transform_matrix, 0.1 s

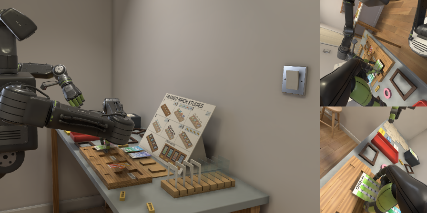R 406 169 41, 8 -3 -100, -1 100 -3, 40, tips 15 9 124, 15 85 125, 6 44 69, -10 41 61, -22 41 56. L 318 334 171, 44 -3 -90, 8 100 1, 64, tips 15 7 124, 15 -100 125, 6 -44 75, -10 -40 66, -22 -39 59. Base. Camera 19 -1223 461, 42 89 -16, 91 -42 3
right matrix: -0.997 -0.015 0.081 0.406 -0.017 0.999 -0.029 0.169 -0.081 -0.031 -0.996 0.041; gripper: 0.040; thumb: 0.015 0.009 0.124; index: 0.015 0.085 0.125; middle: 0.006 0.044 0.069; ring: -0.010 0.041 0.061; little: -0.022 0.041 0.056
left matrix: -0.897 0.077 0.435 0.318 0.073 0.997 -0.026 0.334 -0.436 0.009 -0.900 0.171; gripper: 0.064; thumb: 0.015 0.007 0.124; index: 0.015 -0.100 0.125; middle: 0.006 -0.044 0.075; ring: -0.010 -0.040 0.066; little: -0.022 -0.039 0.059
base: 0.000 0.000 0.000

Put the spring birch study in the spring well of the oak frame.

right matrix: -0.997 -0.008 0.074 0.402 -0.011 0.999 -0.031 0.172 -0.073 -0.032 -0.997 0.037; gripper: 0.025; thumb: 0.015 0.013 0.124; index: 0.015 0.082 0.125; little: -0.021 0.041 0.056
left matrix: -0.897 0.077 0.436 0.318 0.073 0.997 -0.026 0.334 -0.436 0.009 -0.900 0.171; gripper: 0.063; ring: -0.010 -0.040 0.067; little: -0.021 -0.039 0.059
